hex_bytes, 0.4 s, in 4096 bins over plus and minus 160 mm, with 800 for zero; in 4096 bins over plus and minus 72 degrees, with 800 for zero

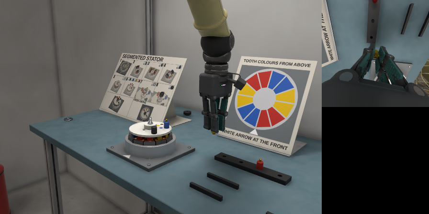R 153 258 779, 1 100 1, -82 1 -57, 12. Base. Camera 368, 0 26 97, 100 0 0

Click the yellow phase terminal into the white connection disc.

34BA00699800800800FF7800800800
